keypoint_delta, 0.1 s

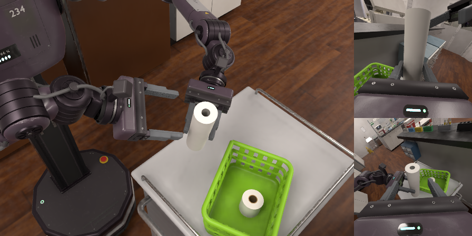R -8 507 408, 85 47 23, 9 29 -95, 79. L 52 617 446, -27 23 -94, -96 -12 24, 50. Camera 1818, 0 79 62, 100 0 0

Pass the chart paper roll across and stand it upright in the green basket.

R510505503501500500501500500 L500500500509500498490497503
